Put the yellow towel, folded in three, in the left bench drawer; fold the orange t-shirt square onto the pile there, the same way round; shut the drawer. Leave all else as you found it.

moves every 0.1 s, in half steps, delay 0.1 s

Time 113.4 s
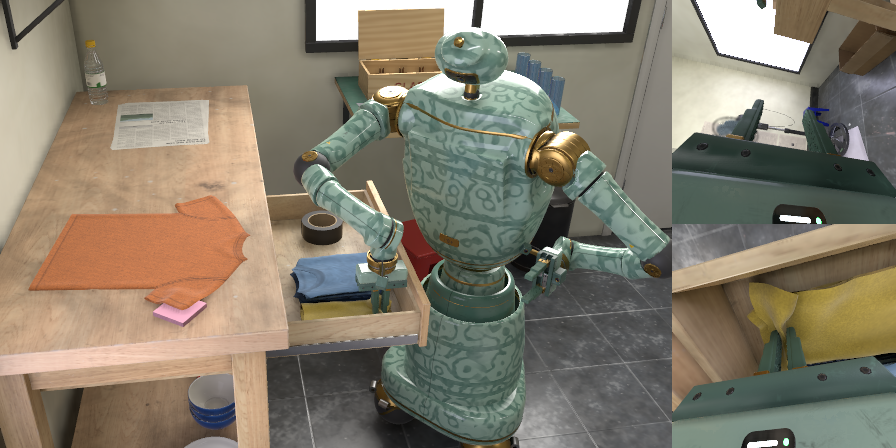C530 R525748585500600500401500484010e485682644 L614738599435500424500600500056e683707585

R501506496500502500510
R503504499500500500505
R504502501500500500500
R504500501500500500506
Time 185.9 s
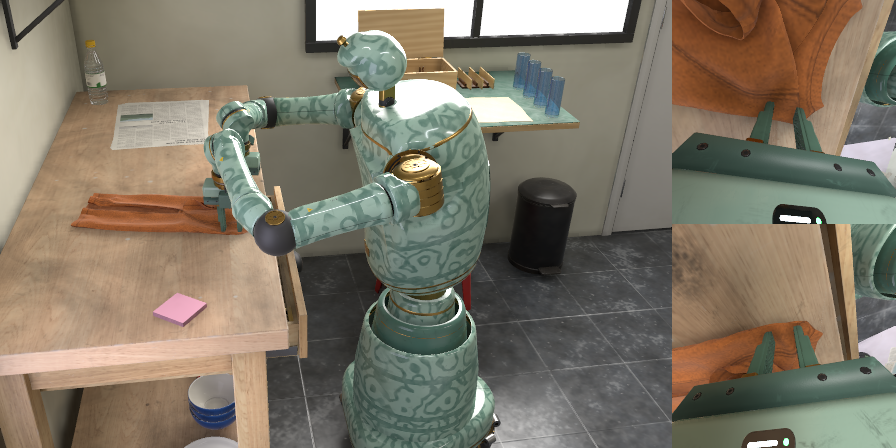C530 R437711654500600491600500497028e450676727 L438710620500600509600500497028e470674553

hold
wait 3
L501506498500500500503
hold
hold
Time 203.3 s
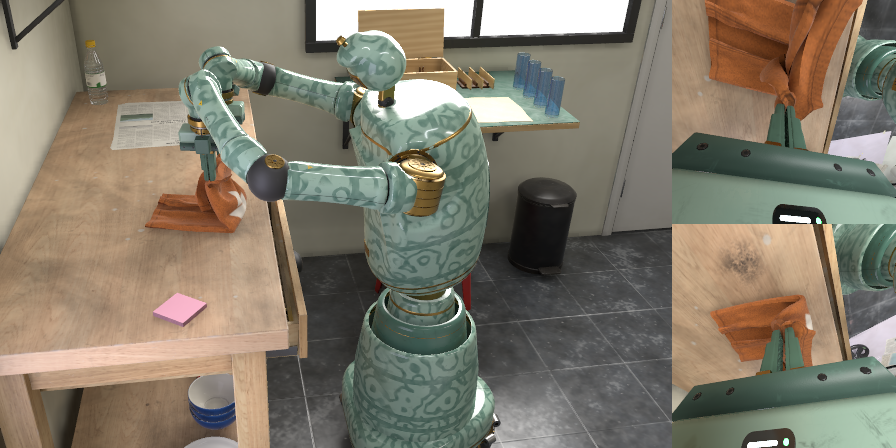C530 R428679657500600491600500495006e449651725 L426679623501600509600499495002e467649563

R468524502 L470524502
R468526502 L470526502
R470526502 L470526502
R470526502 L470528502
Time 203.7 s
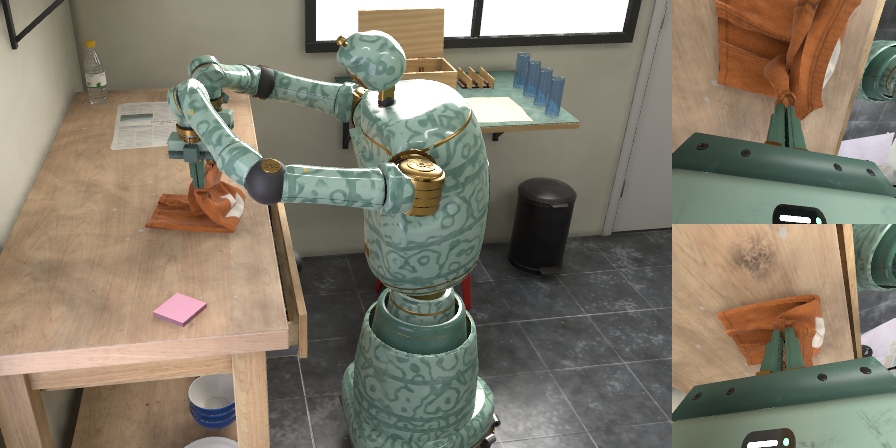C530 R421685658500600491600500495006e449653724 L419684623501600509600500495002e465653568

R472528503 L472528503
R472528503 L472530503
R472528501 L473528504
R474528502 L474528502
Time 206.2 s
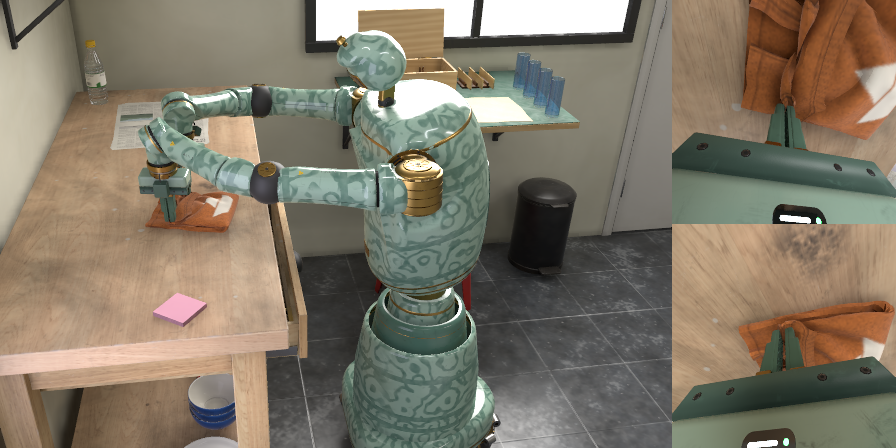C530 R402707659500600491600500495006e447665719 L400707625501600508600500495002e464663588

hold
hold
R502500501500500500504 L502500501500500500510
L502500501500500500508
hold
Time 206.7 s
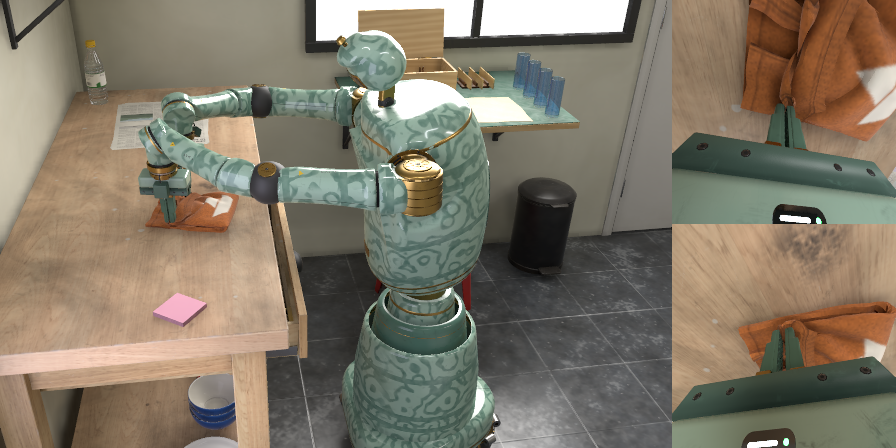C530 R402708659500600491600500495011e447665719 L400707625500600508600500495012e464664588

hold
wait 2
R500498500500500500510 L500498500500500500510
hold
hold
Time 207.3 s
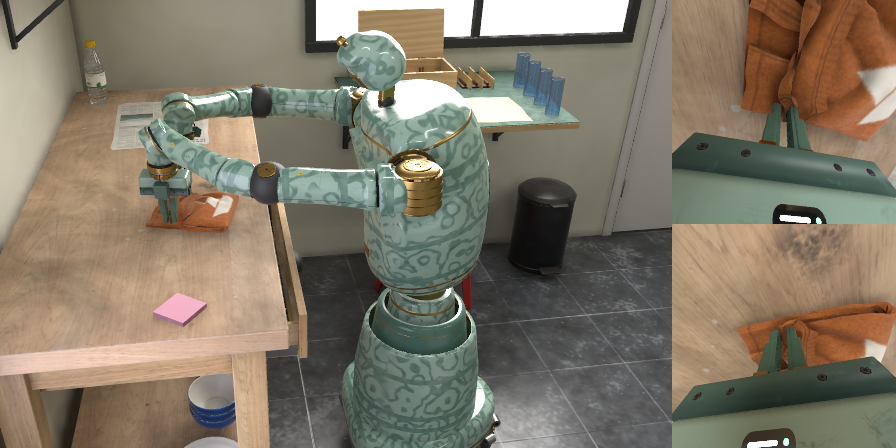C530 R402708659500600491600500495010e447665719 L400707625501600508600500495010e464664588

hold
R502498501500500500510 L503498499500500500510
hold
hold
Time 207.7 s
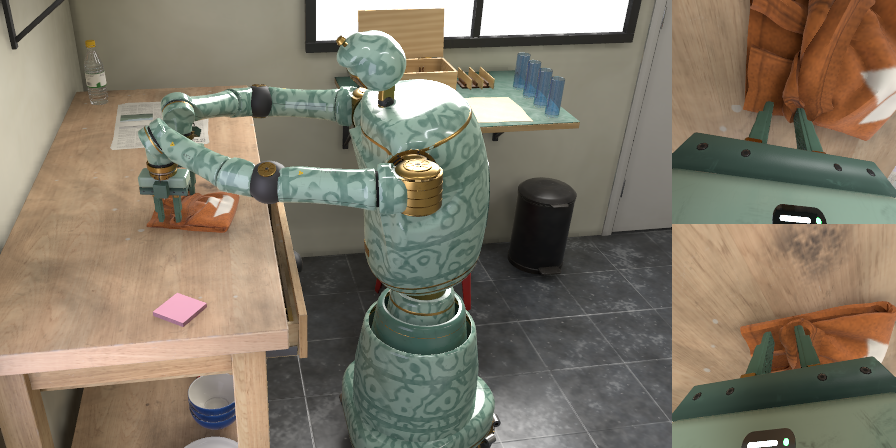C530 R402707659500600491600500495030e447665719 L400707625501600508600500495030e464664588

hold
R503494499 L502494501
R503488499 L502486501
R503480499 L502476501
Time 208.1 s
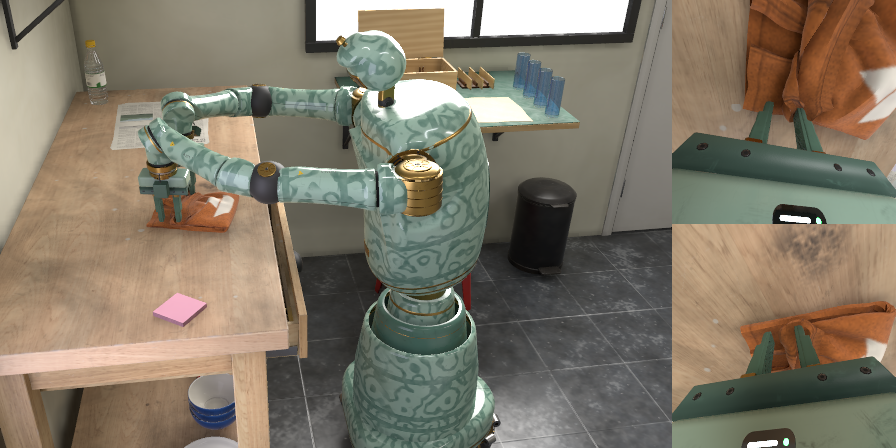C530 R402707659500600491600500495030e447665719 L400706625501600508600500495030e464663588

R502470501 L502466501
R502462501 L502460501
R502460501 L503458499
R503462499 L503462499
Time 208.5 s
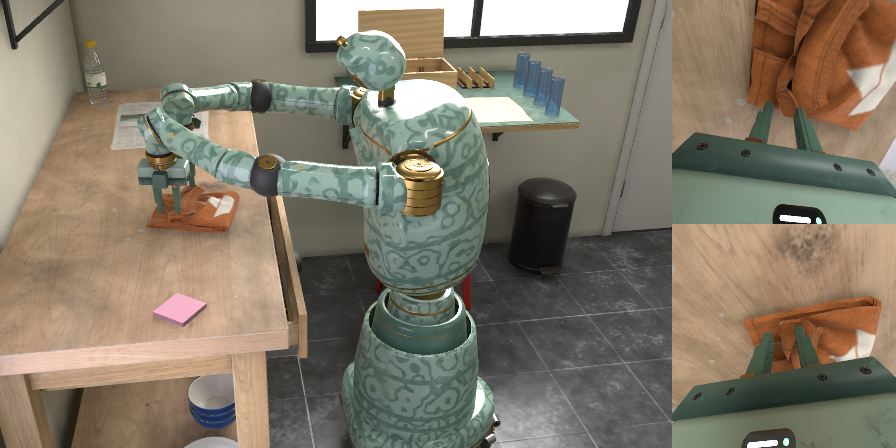C530 R402701659500600491600500495030e447661719 L400700625501600508600500495030e464660589

R504466499 L504470499
R504472499 L508478501
R506478500499500502500 L515488499501500503500
R508482501501500504500 L530494493501498504500
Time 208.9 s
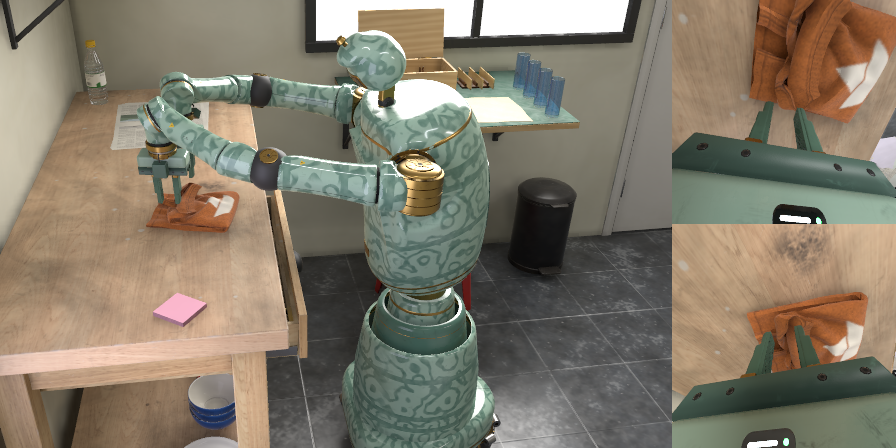C530 R402694659500600491600500495030e447657718 L401694625500600508600500495030e464656590

R510484501500500506500 L549496487498496506500
R510486501500500506500 L564496486498494506500
R508488503500500506500 L575498486499494508500
L582498484499494508500e514514416
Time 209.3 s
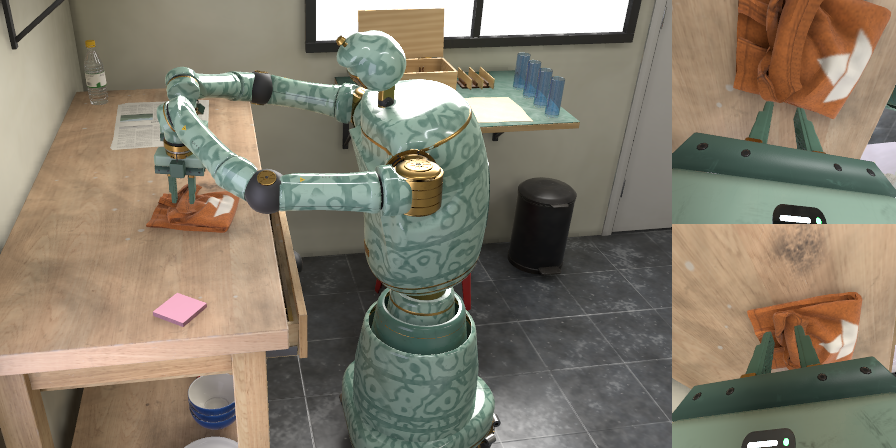C530 R404691660495600491600504495030e447656720 L411693623495600508600506498030e464661574

R503496499 L586498485497494508500e517506427
L586498489498494506500
L581500492498494506500
L576500494496492505500
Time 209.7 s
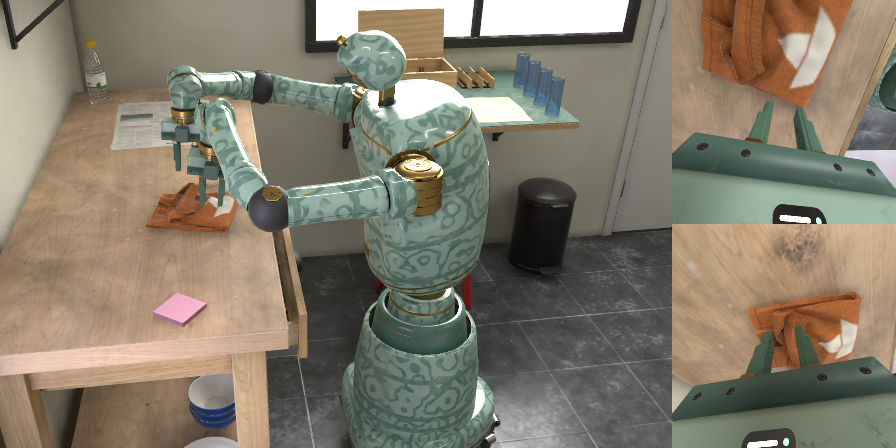C530 R404691659494599491600505495030e447655721 L429693620487599506599513502030e467663558

L572504499496492505500
L571510501496494505500
R502500501 L571518501496494505500e507496481
L574524500496492505500e505498487
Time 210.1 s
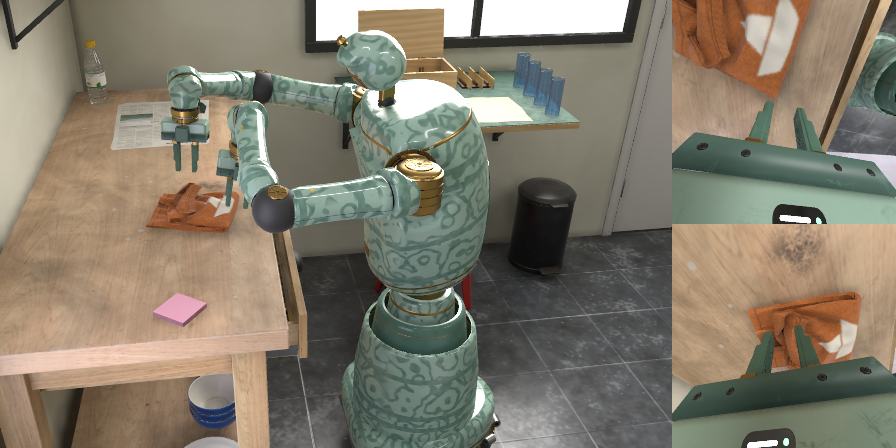C530 R404691659494599491600505495030e447655721 L443694620482598503598518507030e470660551

L575526503496492505500
L573528502496492505500
L570528501496494505500
L561528500497494503500
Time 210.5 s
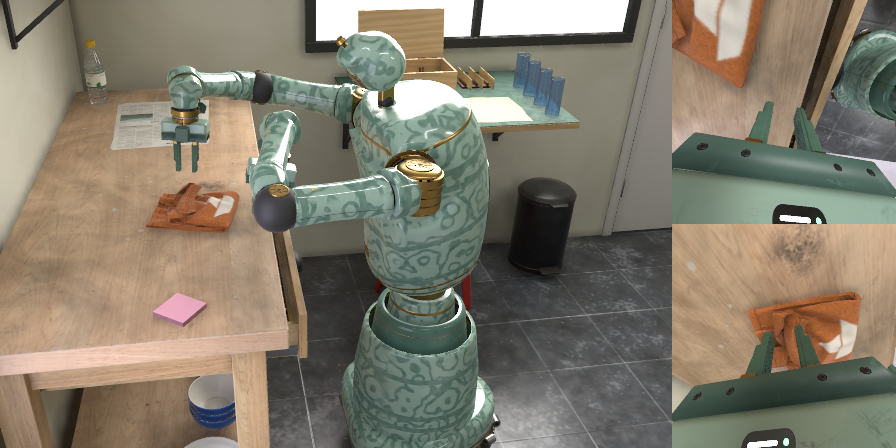C530 R404691660494599491600505495030e447656721 L458700620477597499597523512030e470658549

L552526501499494504500e497498509
L542522502497496503500e494504511
L529514502497498501500e496498511
L516508501e498498506
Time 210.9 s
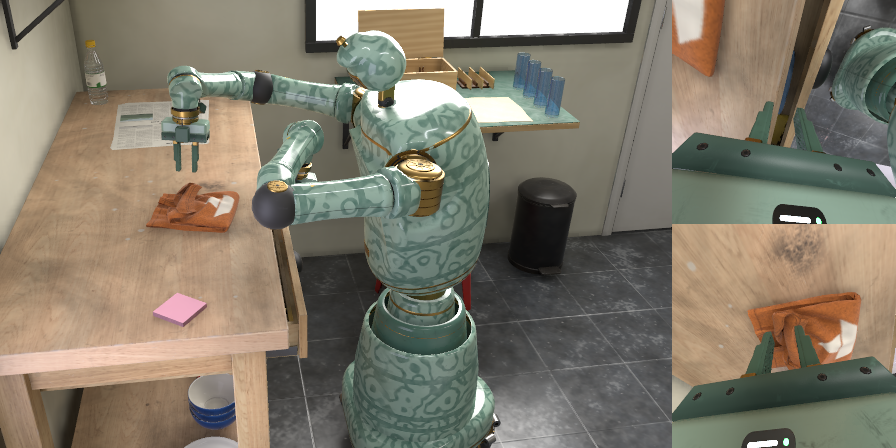C530 R404691659494599491600505495030e447656721 L468705620474597496595526515030e470657551

L508502501
hold
hold
hold
L504506499
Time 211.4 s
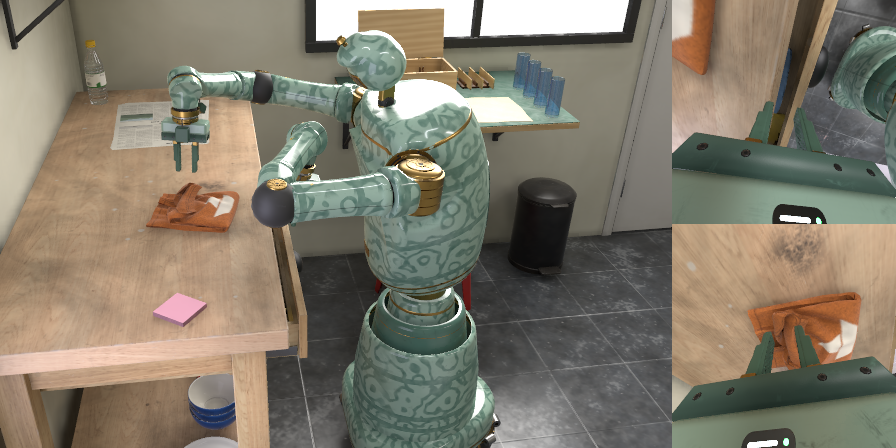C530 R404691659494599491600505495030e447656721 L469706620475597496595526515030e469657551

L506516500
L510528501
L510536501500500500503
L510540501
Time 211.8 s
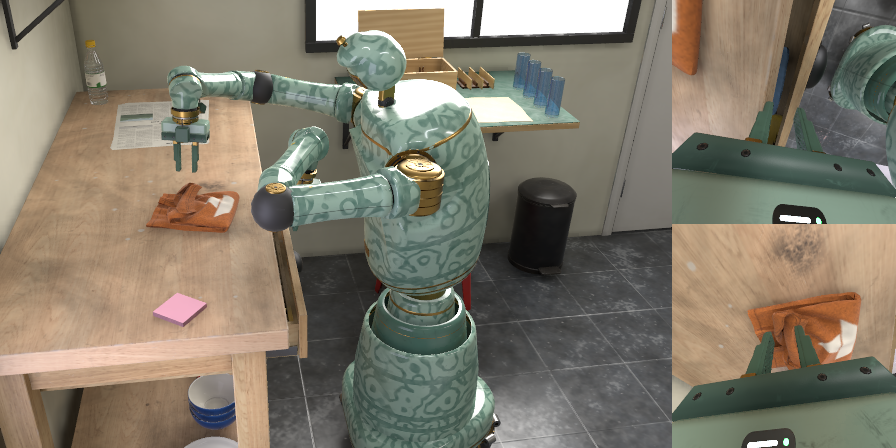C530 R404691659494599491600505495030e447656721 L471710620475597496596526515031e469659552

L508540501
L506538500e501540503
L504536501e502542501
L502538501
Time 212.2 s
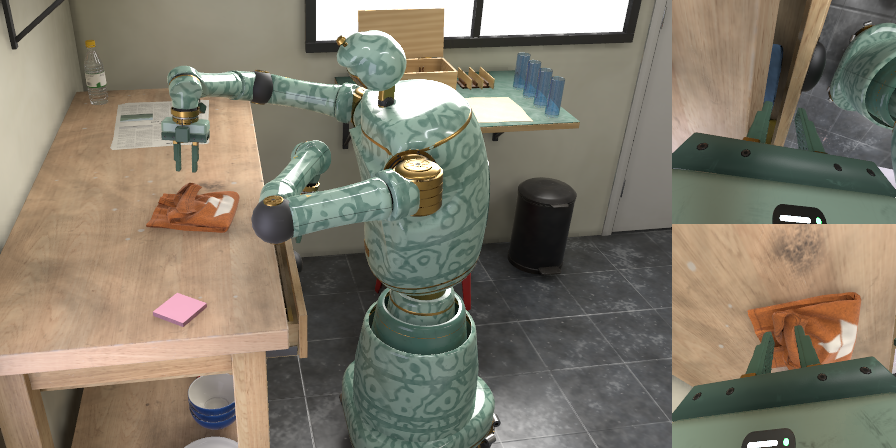C530 R404691659494599491600505495030e447656721 L472719620475597496596525515033e469666552

L500540500499500502500
L501536498
L503532499
L502524501
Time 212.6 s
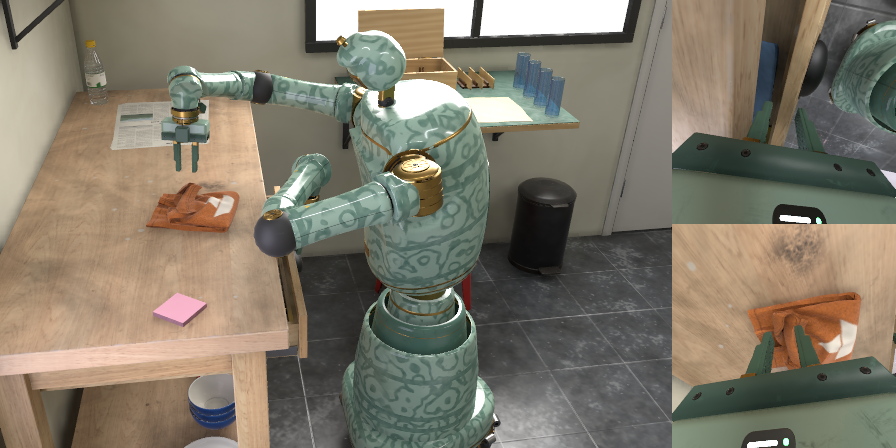C530 R404691659494599491600505495030e447656721 L472727620475597496595526515033e470674552

L502516501
L500508500
hold
hold
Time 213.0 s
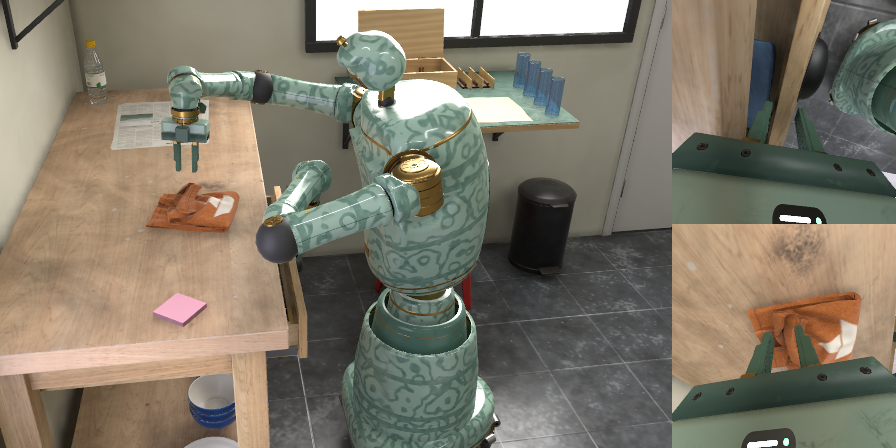C530 R404691659494599491600505495030e447656721 L472730620474597496595526515033e471677552

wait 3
B499500500
hold
B498500500
B497500500
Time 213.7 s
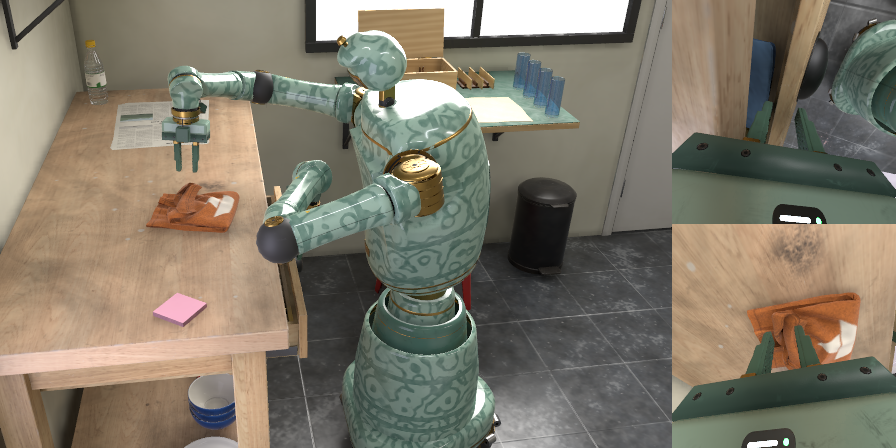C530 R405691660494599491600505495030e448656721 L472730621474597496595526515033e471678552

B497500500
B497500500
B497500500
B496500500
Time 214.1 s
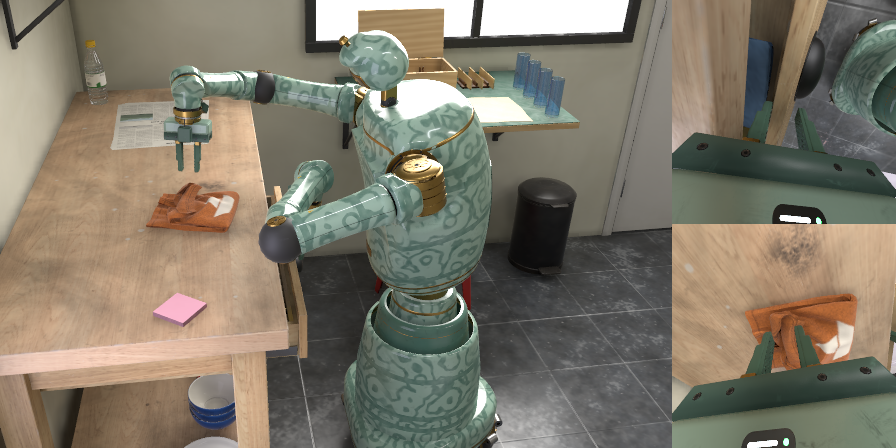C530 R406691660494599491600505495030e449656721 L473730621474597496595526515034e472678552

B496500500
B495500500
B495500500
B495500500
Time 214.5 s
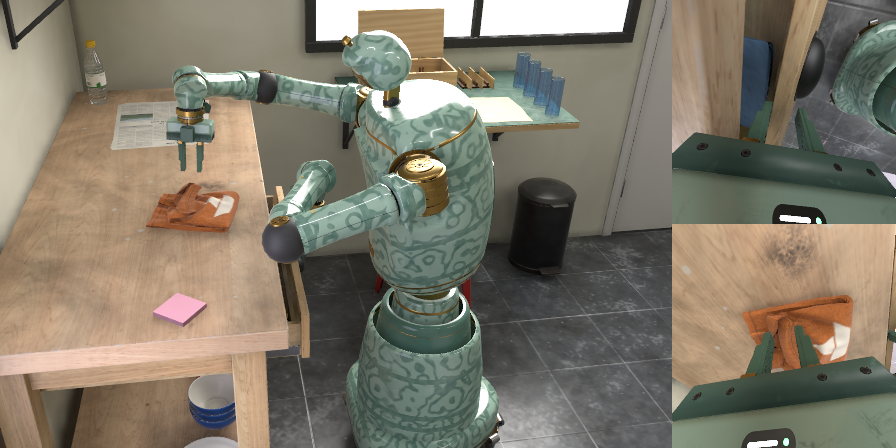C530 R408691660495599491600505495030e450656721 L475730621474597496595526515034e474678552

B495500500
B494500500
B494500500
B494500500
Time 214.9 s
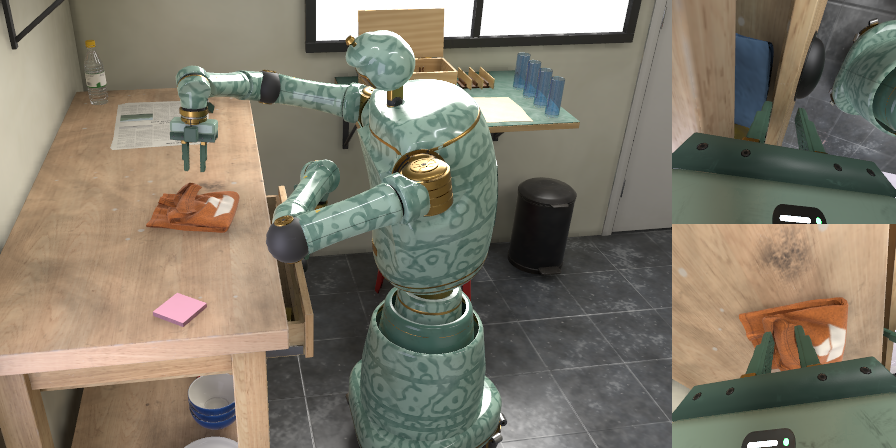C530 R410691660495599491600505495030e453656722 L477730621474596496595526515034e476678553

B495500500
B495500500
B494500500
B494500500
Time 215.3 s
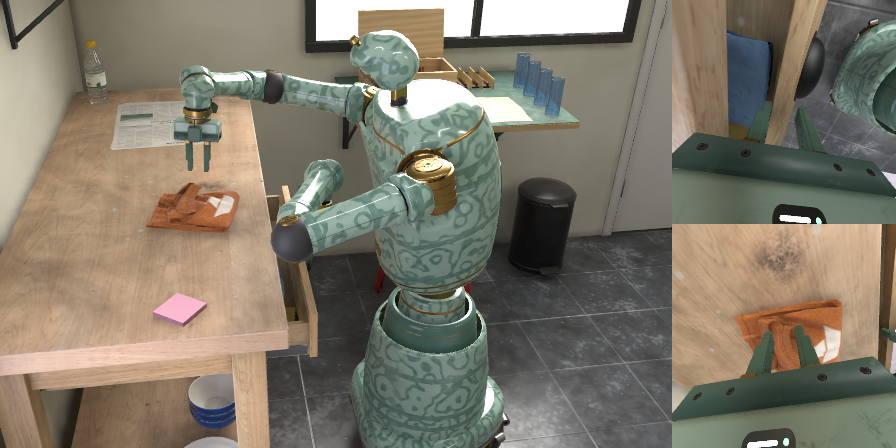C530 R412691661495599491600505495030e455656722 L479730622474596496595526515034e478678553

B495500500
B495500500
B495500500
B495500500
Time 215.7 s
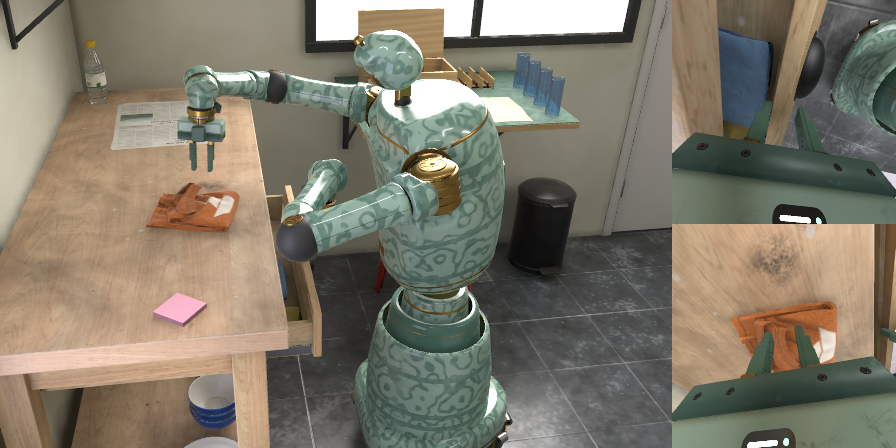C530 R414691661495599491600505495030e457656723 L481730622474596496595526515034e480677553

B495500500
B495500500
B496500500
B497500500
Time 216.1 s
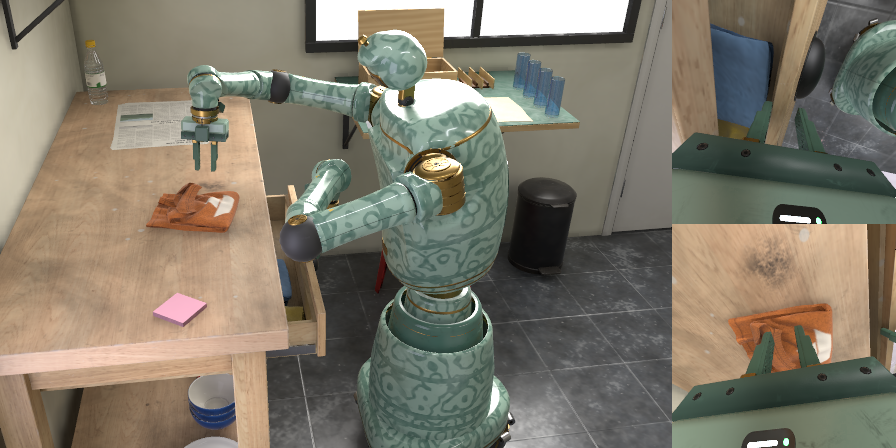C530 R416691661494599491600505495030e459656723 L483730622474596496595526515034e482678554

B497500500
B497500500
B497500500
hold
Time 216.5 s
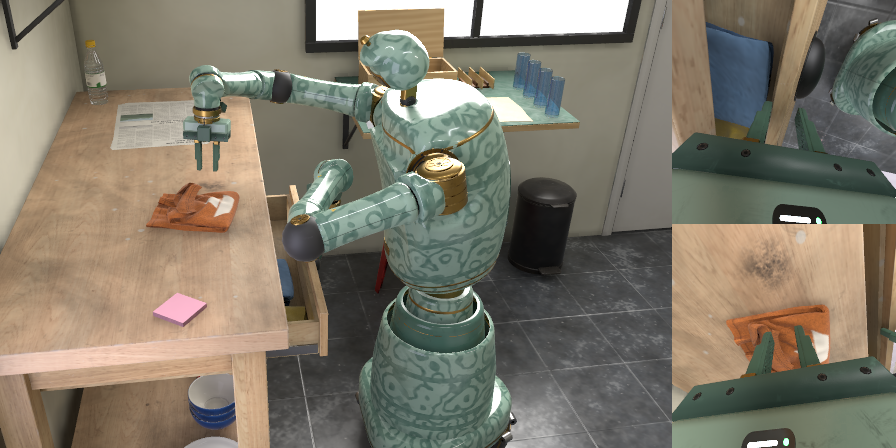C530 R417691662494599491600505495030e461656723 L485730622474596496595526515034e484678554

B499500500
hold
hold
B496500500
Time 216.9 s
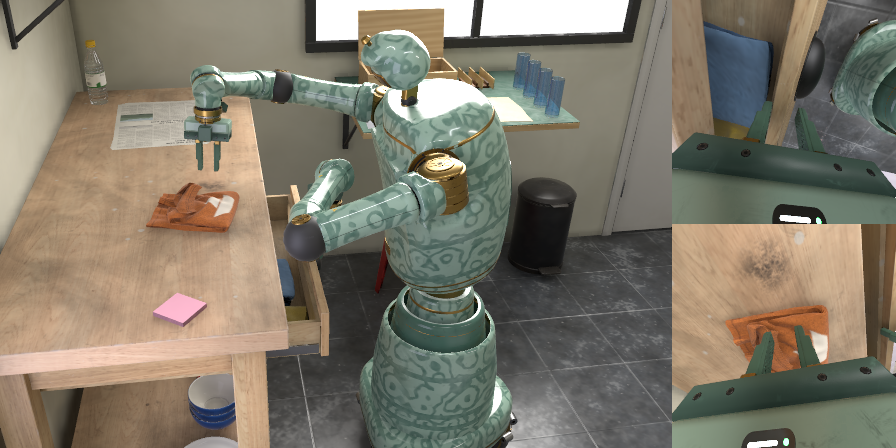C530 R418691662494599491600505495030e461656723 L485730623474596496595526515034e484677554

B486500500
L508500501501500498497 B473500500
B460500500
B449500500
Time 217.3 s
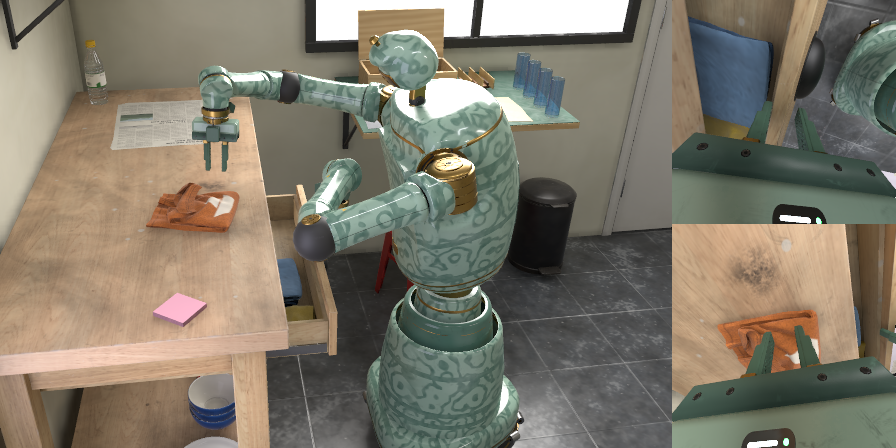C530 R425691663495599491600505495030e467656724 L492730624474597496595526515032e490677555

L510500501 B441500500
B437500500
B437500500
R502498501 L506500500500500500500 B439500500
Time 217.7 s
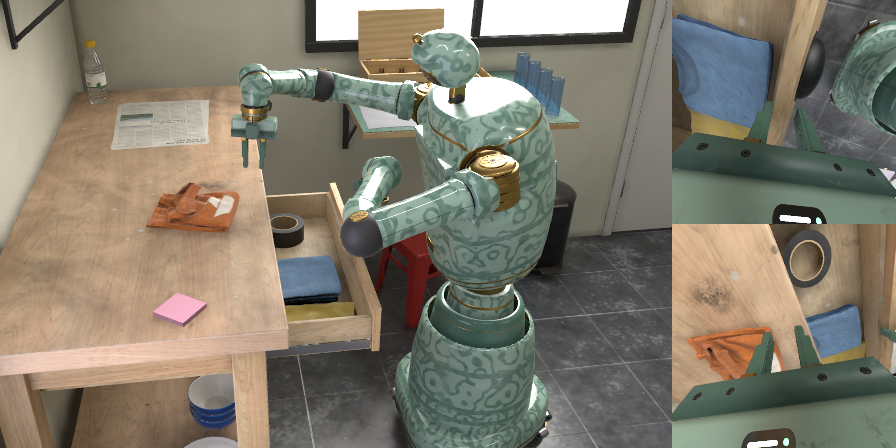C530 R449691667495599491600505495030e489656728 L517730628474597496595526515032e513678558

B447500500
B458500500
B471500500
B485500500
